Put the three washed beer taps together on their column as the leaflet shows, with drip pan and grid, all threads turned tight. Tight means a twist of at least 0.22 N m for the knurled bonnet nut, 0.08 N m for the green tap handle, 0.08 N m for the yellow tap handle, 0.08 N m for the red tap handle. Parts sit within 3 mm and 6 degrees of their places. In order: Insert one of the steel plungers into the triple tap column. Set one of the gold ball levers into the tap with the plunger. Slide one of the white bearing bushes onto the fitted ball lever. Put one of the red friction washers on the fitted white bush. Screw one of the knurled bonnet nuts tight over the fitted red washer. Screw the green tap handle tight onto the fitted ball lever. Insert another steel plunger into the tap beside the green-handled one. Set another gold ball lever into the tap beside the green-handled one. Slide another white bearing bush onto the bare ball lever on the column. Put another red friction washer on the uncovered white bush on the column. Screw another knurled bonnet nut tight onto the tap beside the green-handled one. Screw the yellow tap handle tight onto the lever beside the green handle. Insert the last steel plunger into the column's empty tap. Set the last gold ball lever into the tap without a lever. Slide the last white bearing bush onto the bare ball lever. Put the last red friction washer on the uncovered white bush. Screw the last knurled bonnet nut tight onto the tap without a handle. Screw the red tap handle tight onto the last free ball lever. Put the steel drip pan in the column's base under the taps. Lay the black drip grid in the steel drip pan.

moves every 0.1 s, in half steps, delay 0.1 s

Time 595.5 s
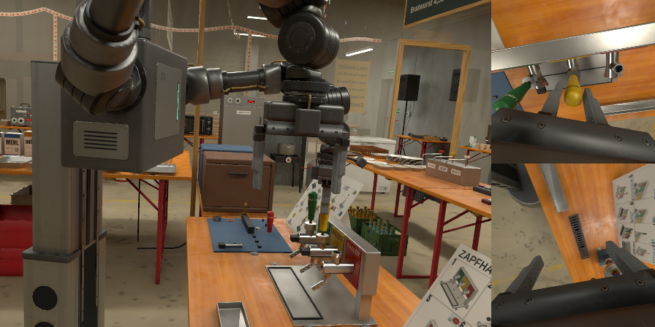C509 R518533402500600500600500508110e470446366 L555572523500600500487500401036e534480575

L499500499500376500500e500498497
L500500500500376500500e500498500
L499500501500376500500e499490499
L499500501500374500500
L500498500500374500500e500498497
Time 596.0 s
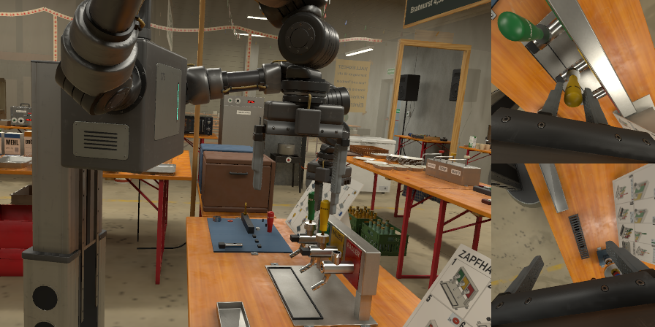C509 R518533402500600500600500508110e470446366 L555572523500600500583500445036e534479575

L500500500500376500500e500498497
L500500500500376500500e500498497
L499500501500374500500e499496501
L500500500500374500500
L500500500500376500500e500500497
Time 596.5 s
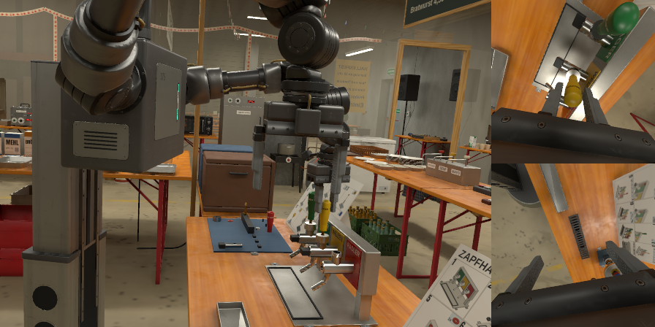C509 R518533402500600500600500508110e470446366 L555572523500600500586500551036e534479575

L500500500500384500500
L500498500500424500500
L499500501500470500492
hold
hold
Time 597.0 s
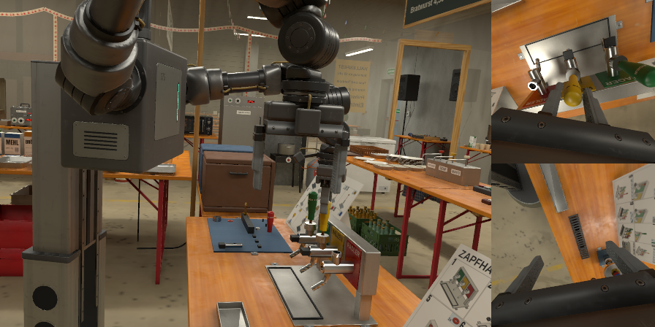C509 R518533402500600500600500508110e470446366 L555572523500600500536500593034e534480575

L500500500500500500492
hold
hold
L500500500500510500500e499490496
L500500500500550500492e497482494
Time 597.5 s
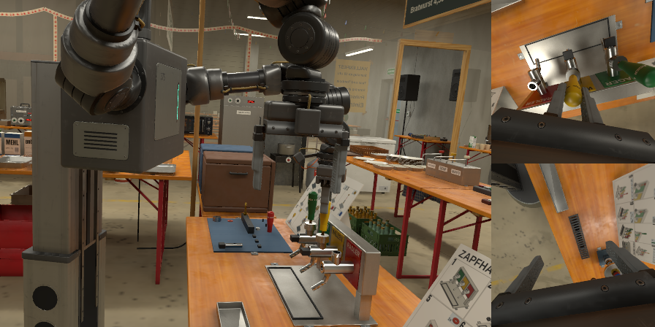C509 R518533402500600500600500508110e470446366 L555572523500600500536500593026e534481575

L500500500500594500500
L500500500500618500500
L500500500500624500500e496476490
L500500500500626500500
L500500500500626500500
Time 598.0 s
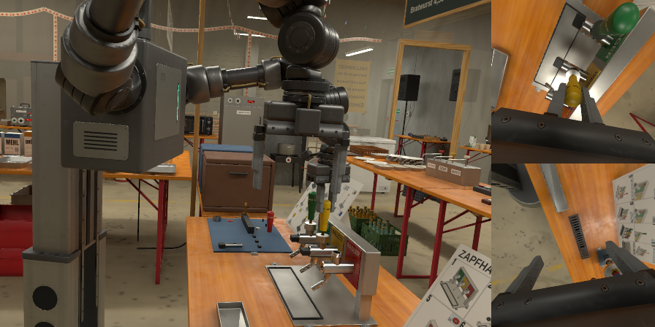C509 R518533402500600500600500508110e470446366 L555572523500600500595500531025e533476574

L500500500500624500500e495474486
L500500500500624500500
L499500501500626500500
L499500501501626499500e497490491
L500500500501626499500e501504499
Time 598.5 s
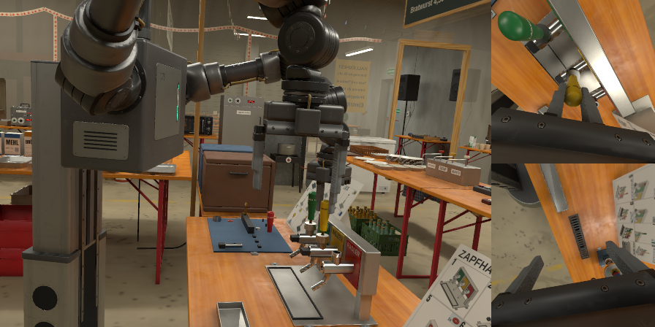C509 R518533402500600500600500508110e470446366 L555572523500600500569500428025e532469571

L500500500501624501500
L500500500501624501500e501504499
L499500501500624500500
L499500501500624500500e500500503
L499500501500624500500
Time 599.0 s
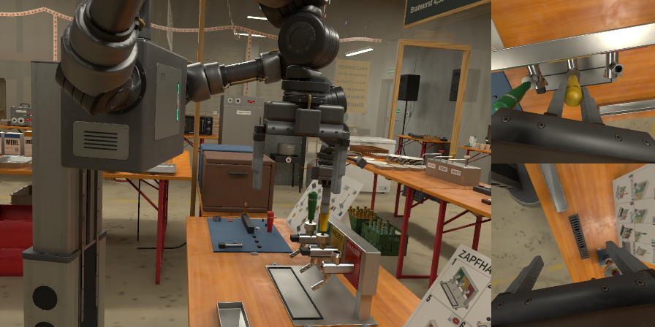C509 R518533402500600500600500508110e470446366 L555572523500600500465500406025e532469570

L500500500500624500500e500502500
L500500500500624500500
L500500500500626500500e501506504
L500500500500624500500
L500500500500622500500e501504504
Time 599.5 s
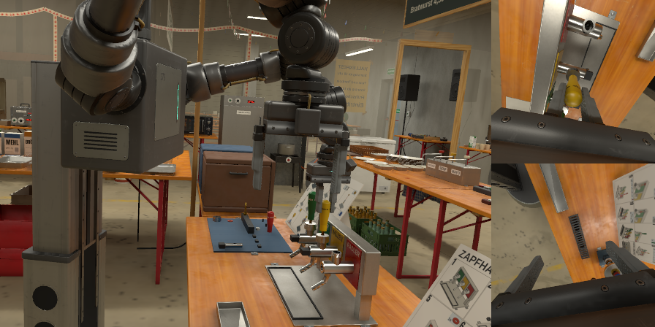C509 R518533402500600500600500508110e470446366 L555572523500600500400500490025e532469570

L500500500500616500500
L500500500500576500500
hold
hold
L500500500500500500500
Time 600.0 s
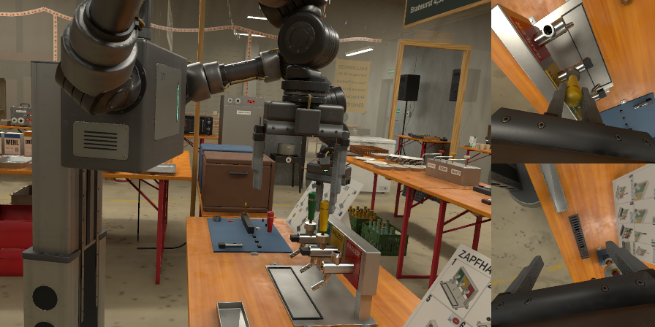C509 R518533402500600500600500508110e470446366 L555572523500600500415500553025e532468569

L500500500500500500510
hold
hold
hold
L500500500500492500500
L500500500500450500500
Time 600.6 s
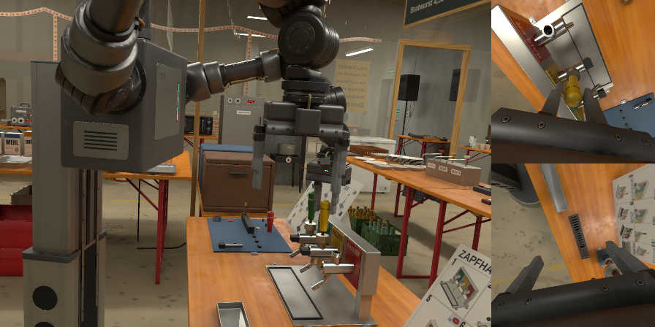C509 R518533402500600500600500508110e470446366 L555572523500600500415500553035e532468569

L500500500500406500500
L500500500500382500500
L499500501500374500500
L500500500499376499500
L501500501499374499500
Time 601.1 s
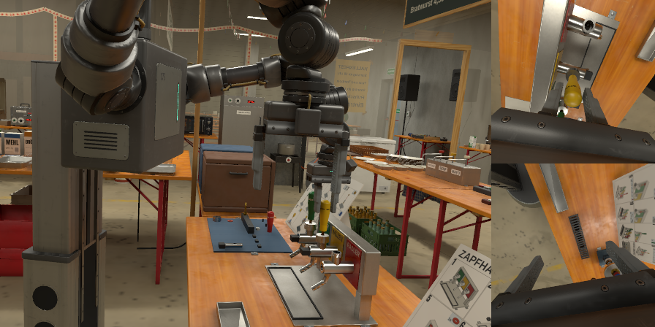C509 R518533402500600500600500508110e470446366 L555572523500600500405500468035e533474572

L500500500500374500500
L500500500500378500500e503518506
L499500501500378500500
L499500501500376500500e500502500
L500500500500376500500
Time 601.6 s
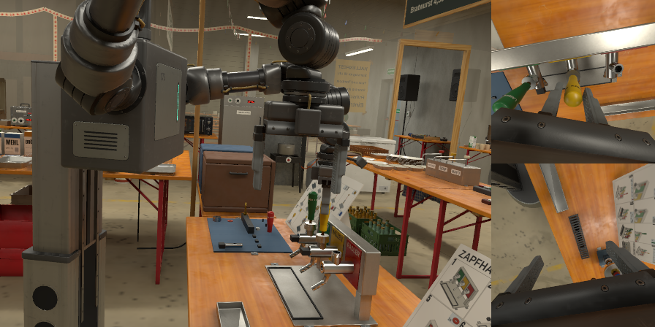C509 R518533402500600500600500508110e470446366 L555572523500600500487500401035e534480575

L499500499500376500500e500496494
L500500500500376500500
L500500500500376500500e500496497
L500500500500374500500e500498497
L500498500500374500500e499492496
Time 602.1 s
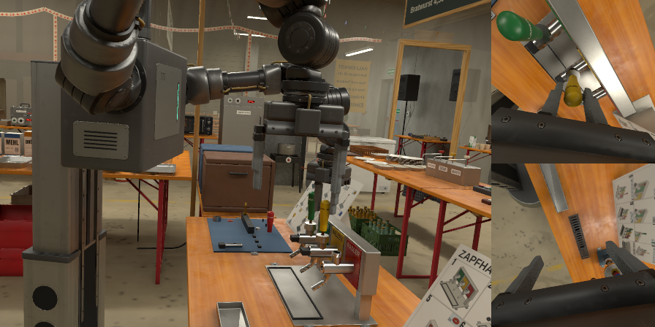C509 R518533402500600500600500508110e470446366 L555572523500600500583500444035e534480575

L499500501500374500500e500500497
L499500501500376500500e500502500
L500500500500376500500e500498500
L500500500500376500500
L500498500500374500500e500498500
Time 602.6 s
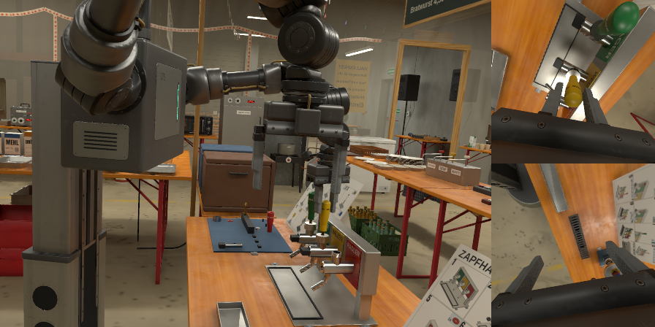C509 R518533402500600500600500508110e470446366 L555572523500600500586500551035e534480575

L499500501500384500500e500500500
L500500500500426500500
L500500500500472500492
L500500500500496500500
hold
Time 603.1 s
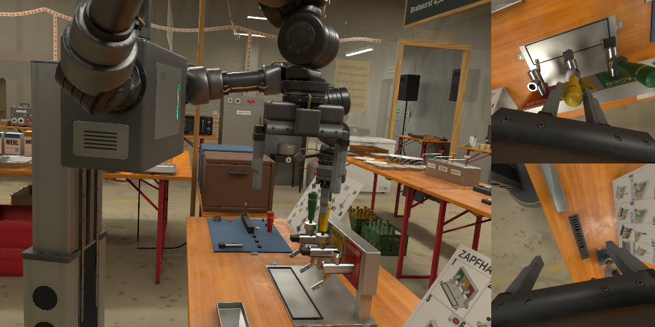C509 R518533402500600500600500508110e470446366 L555572523500600501536499593035e534480575

hold
L499500501500500500492
hold
L500500500500508500500
L500500500500550500500e497484497
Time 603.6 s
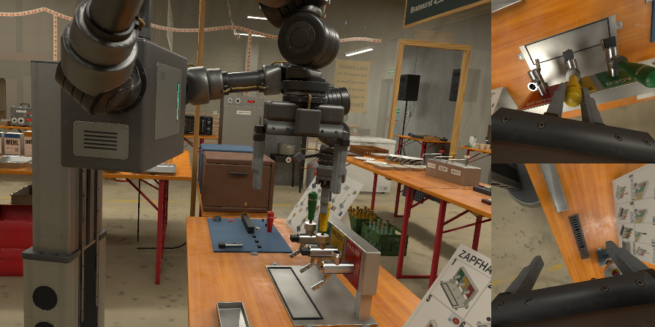C509 R518533402500600500600500508110e470446366 L555572523500600500536500593026e534480575

L500500500500596500492
L500500500500618500500
L500500500500624500500e496474490
L500500500500624500500
L500500500500624500500
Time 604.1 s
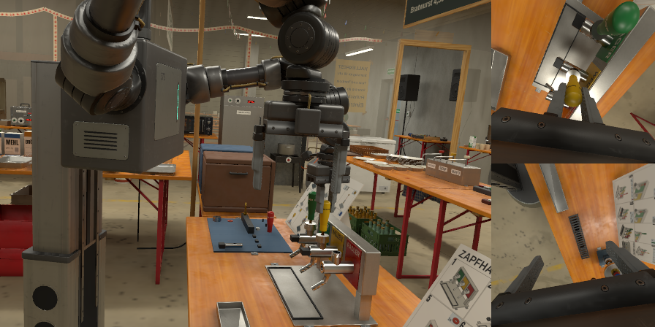C509 R518533402500600500600500508110e470446366 L555572523500600500595500531026e533476573

L500500500500626500500e495474486
L500500500500624500500
L500500500500624500500
L500500500500624500500e497492497
L500500500500624500500e500502503
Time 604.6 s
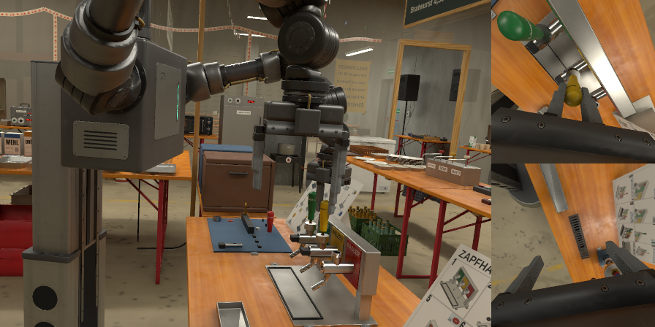C509 R518533402500600500600500508110e470446366 L555572523500600500569500428026e532469570

L500500500500624500500
L500500500500624500500e501504501
L500500500500624500500
L500500500500624500500e500500503
L499500501500624500500
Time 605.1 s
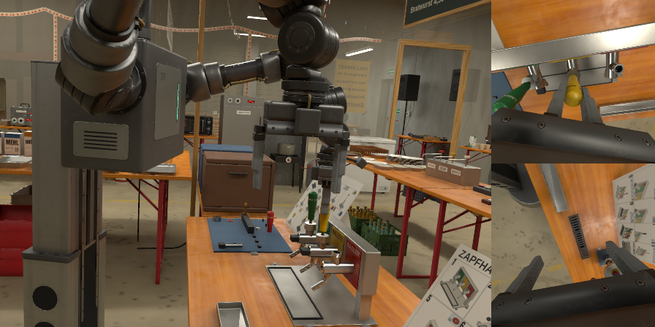C509 R518533402500600500600500508110e470446366 L555572523500600500465500406026e532469570

L499500501500624500500e501504504
L500500500500624500500
L500500500501624501500e501508504
L500500500501624501500
L500500500500626500500e501506504
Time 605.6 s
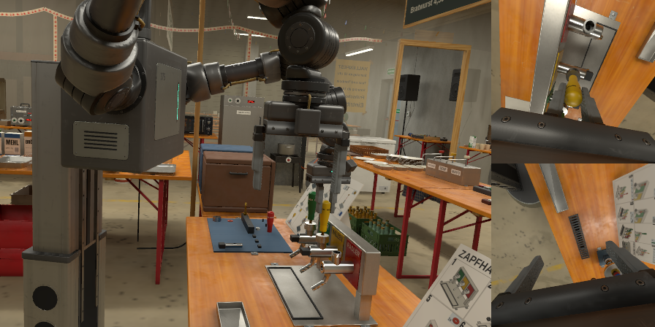C509 R518533402500600500600500508110e470446366 L555572523500600500401500489026e532469570

L499500501500618500500
L499500501500578500500
L500500503500534500500
L500500500
hold
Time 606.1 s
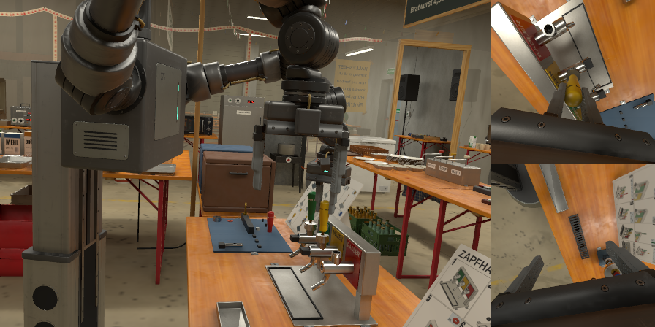C509 R518533402500600500600500508110e470446366 L555572523501600500415501552026e532469570

L500500500500498500500
L500500500500468500500
L500500500500442500500
L500500500500452500500
L500500500500478500510
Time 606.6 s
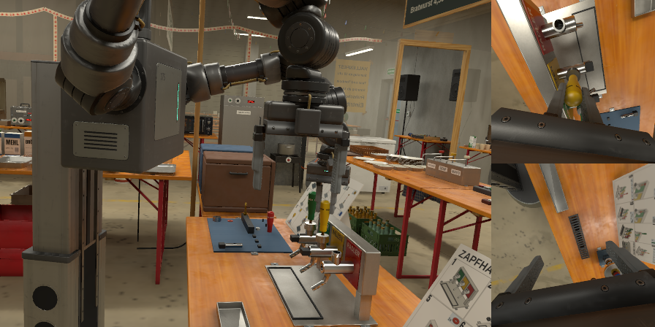C509 R518533402500600500600500508110e470446366 L555572523500600500404500529026e532470570

hold
hold
hold
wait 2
L500490500
L500474500
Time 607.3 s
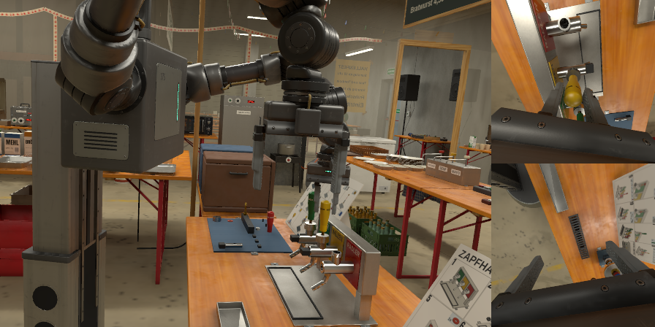C509 R518533402500600500600500508110e470446366 L555572523500600500403500525036e532471571

L500450500500496500500
L497434503500488500506
L485432514500472500500
L471450530500458500500
L450492552499446501500
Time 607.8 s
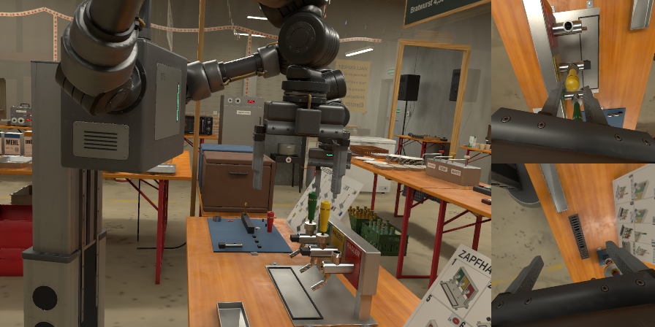C509 R518533402500600500600500508110e470446366 L554560524501600500401501515038e530463574

L432530571499440501500e490516580
L419556586500436500500
L413564589500436500500
L414566586499438501500
L414568586500436503500
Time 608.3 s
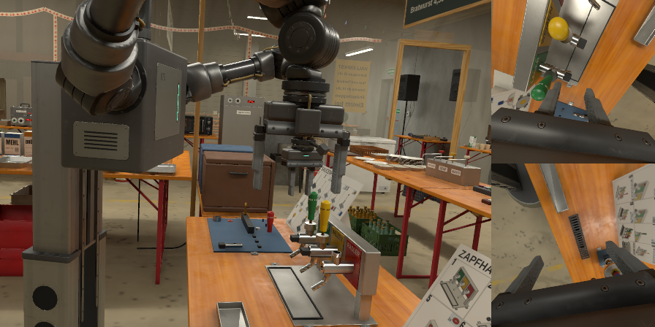C509 R518533402500600500600500508110e470446366 L537567542501600500407501463042e527468594

L415568588501436501500
L413568589501436501500
L412568590500436500500e459578588
L415568588500438500500
L414570586500438500500e433590595
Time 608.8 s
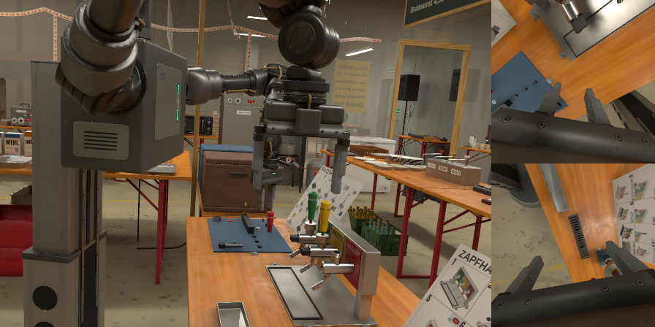C509 R518533402500600500600500508110e470446366 L515585565500600500442500418042e519484617

L414572586500436500500e416584595
L414572586500436500500e392584598
L418570585500438500500e377568591
L427568577500446500500
L441564563500456500500
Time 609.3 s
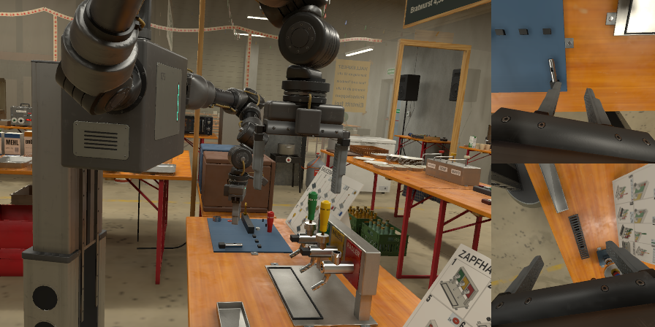C509 R518533402500600500600500508110e470446366 L493603587500600500496500400042e495506642

L463548537500472500500e437522529
L481532518500486500500e463520513
L496514504
hold
L501500499500500500500
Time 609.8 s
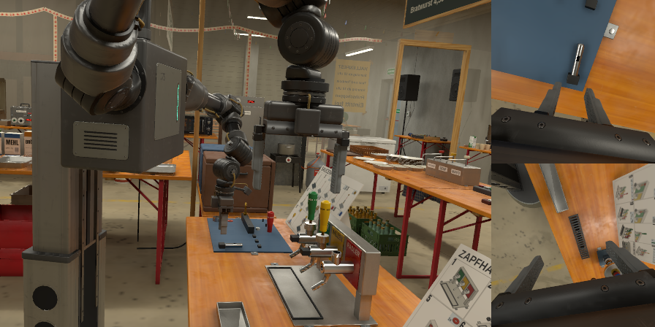C509 R518533402500600500600500508110e470446366 L484615596500600500519500402042e480511650

L500500500
hold
L500500500
L500508500
L499520501500502500500
L499538501500504500500
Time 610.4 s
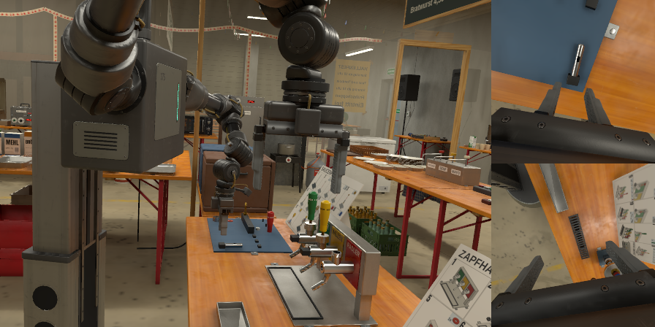C509 R518533402500600500600500508110e470446366 L484616596500600500519500402042e480512650

L499550501
L500550500500502500500
L500540500
L500528500
L500514500
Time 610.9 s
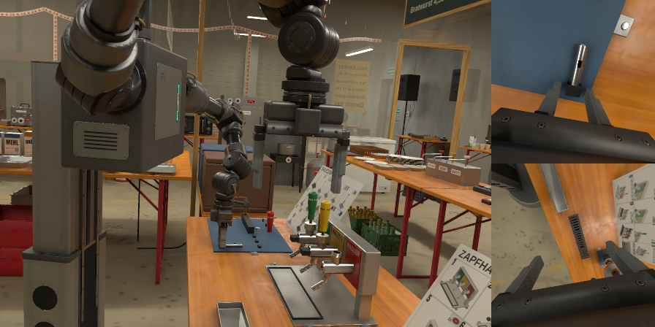C509 R518533402500600500600500508110e470446366 L484627597500600500517500401042e482518647

L500504500
hold
L500500500
L500500500500500500492
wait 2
L500500500500500500492
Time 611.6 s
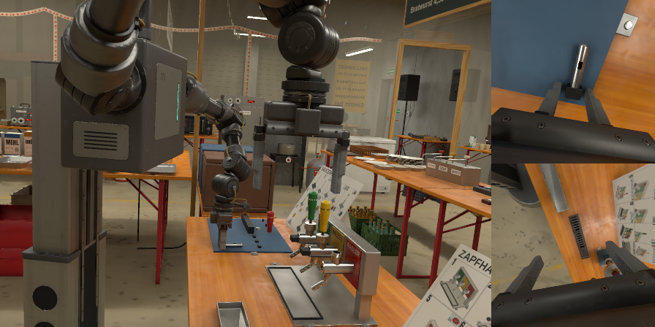C509 R518533402500600500600500508110e470446366 L484628597500600500517500401035e482519647

hold
L500500500500500500492
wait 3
L500500500500500500492
hold
hold
L500490500
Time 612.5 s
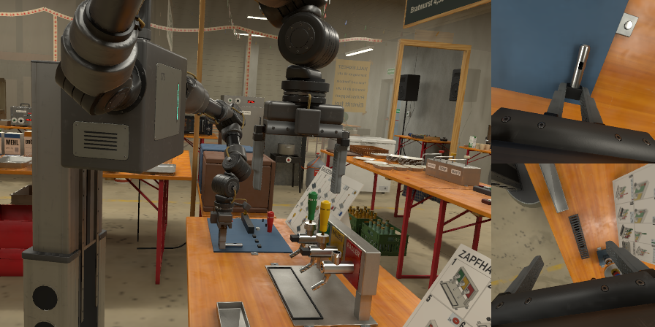C509 R518533402500600500600500508110e470446366 L484628597500600500517500401025e482519647

L502478493
L512462472
L523454446
L540454414e606506431
L550456390e638508393
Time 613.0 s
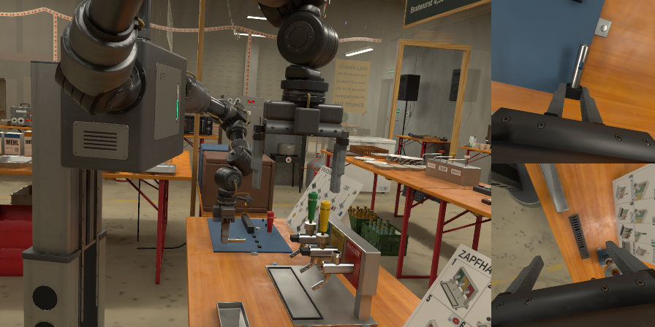C509 R518533402500600500600500508110e470446366 L487620589500600500517500401025e486518645

L557458376e647502368
L557460370e635492352
L554460367500502500500e617482347
L553460369e593474348
L551460370e573468353
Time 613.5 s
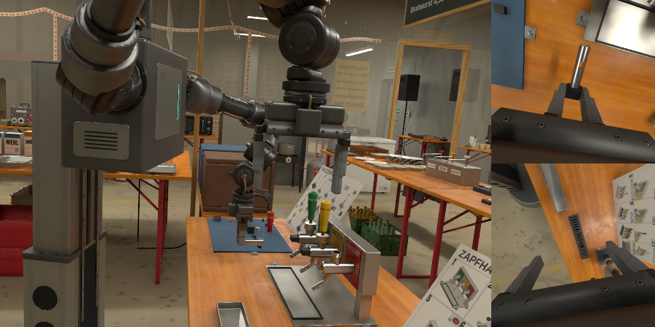C509 R518533402500600500600500508110e470446366 L501610557500600500516500401025e520517613

L551460370
L551460370500502500500e546444364
L551460370e534438370
L553460372e520446378
L553462372
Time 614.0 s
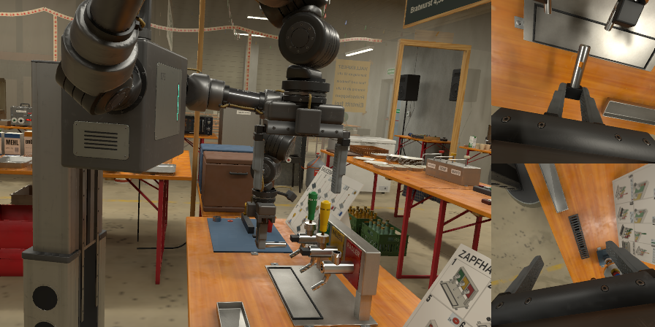C509 R518533402500600500600500508110e470446366 L514600523500600500515500401025e535505576

L558466375
L561474383
L553492407
L539510433499502499500
L522528465
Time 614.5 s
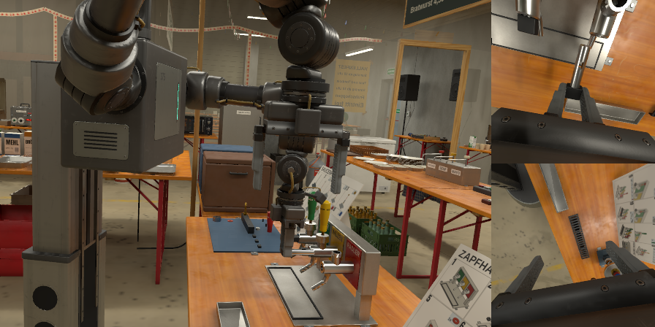C509 R518533402500600500600500508110e470446366 L528594494499600501515501401025e534499550

L509538489
L501536501
L501524504
L500512503
hold
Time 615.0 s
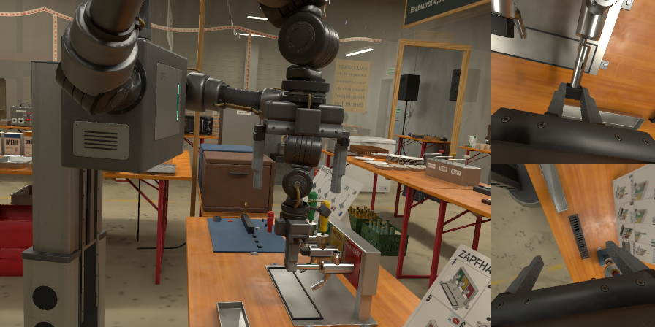C509 R518533402500600500600500508110e470446366 L530602491500600500514500401025e533504545

hold
L500498500
hold
L503498500
L506498500
L510498502
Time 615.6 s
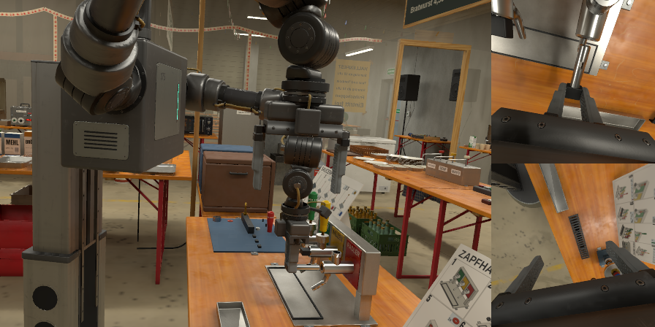C509 R518533402500600500600500508110e470446366 L531602491500600500514500401025e533505545

L511498503
L510500502
L507500502
hold
hold
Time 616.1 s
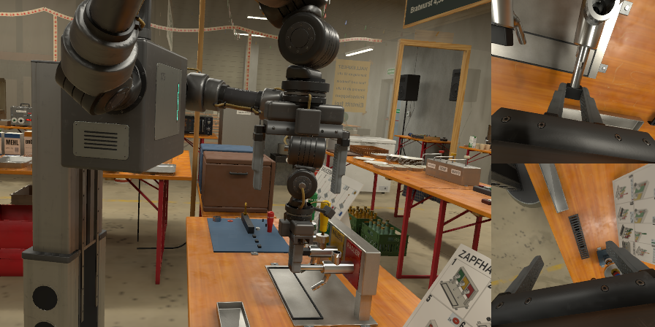C509 R518533402500600500600500508110e470446366 L533602492500600500514500401025e533505545

hold
L510498502
L523498504
L539500507
L551500507
L555500509
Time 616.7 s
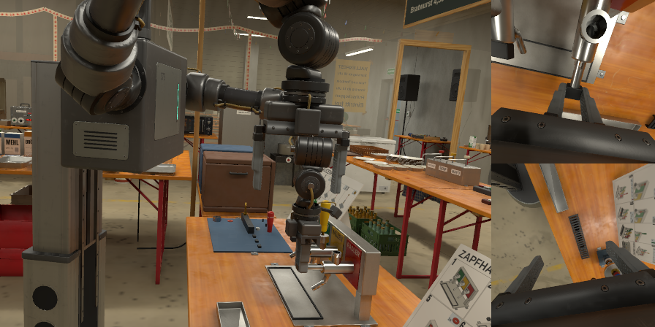C509 R518533402500600500600500508110e470446366 L539602493500600500514500401025e533504546

L548498507
L532498505
L518498502
L508500500
L503500500501500499513
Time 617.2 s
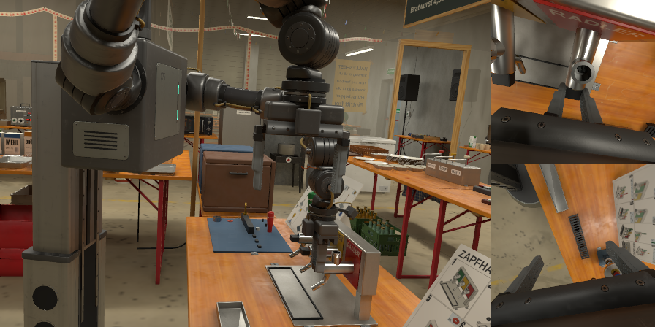C509 R518533402500600500600500508110e470446366 L548602494500600500514500401025e533504546

hold
hold
hold
hold
hold
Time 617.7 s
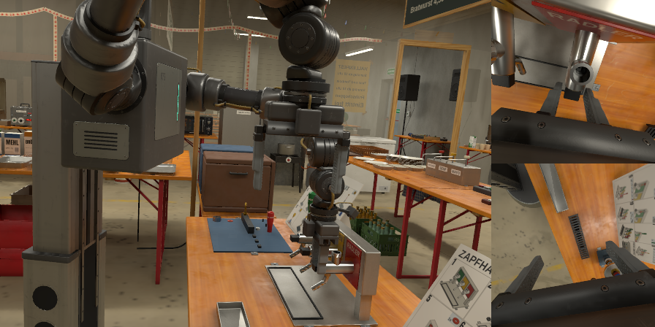C509 R518533402500600500600500508110e470446366 L548602494500600501514501401038e533504545

hold
L500490500
L499478501499498501500
L486458505497492500500e508468517
L470448515500484500492
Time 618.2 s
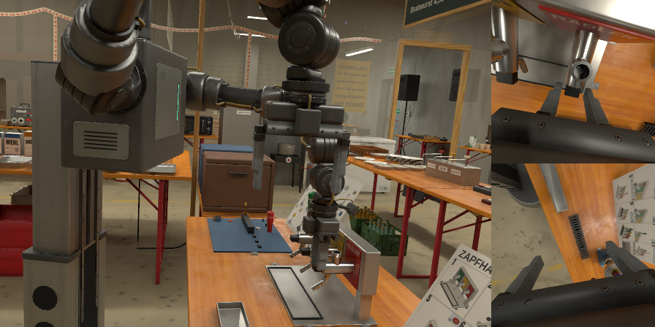C509 R518533402500600500600500508110e470446366 L548599494500600500515500401038e534502546

L455450539500470500500
L450466569500458500500
Re499500501 L455484602500452500500e508488602
Re500500503 L465500623501448501500e500480612
Re499498501 L468506636500448503500e493486624
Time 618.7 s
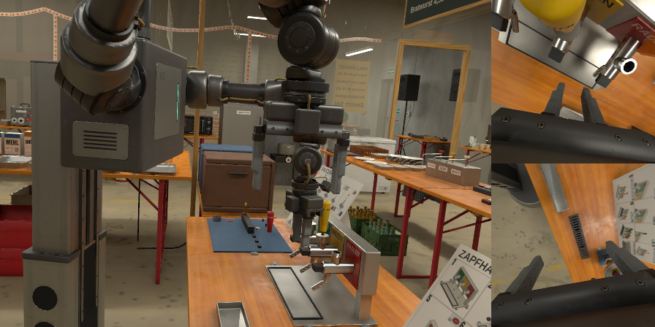C509 R518533402500600500600500508110e470446366 L537590510501600500546499411030e536496562

L470506638500448503500
L470506638501448501500
L468506636501448501500
L468506636501448501500
L471506636500448500500e440500630
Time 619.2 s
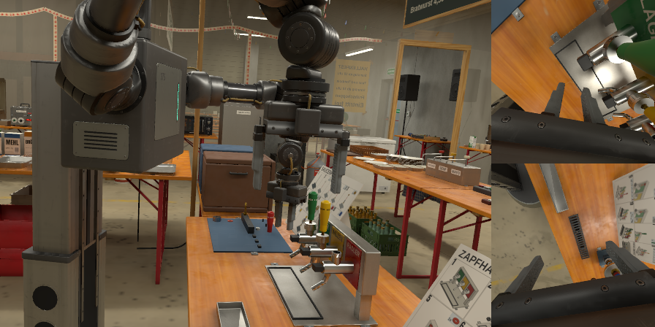C509 R518533402500600500600500508110e470445366 L529591545500600500581500442030e530495596

L471506636500448500500e428496628
L470506635500448500500
L469506633501448501500
L469506633501448501500
L471506633500448500500
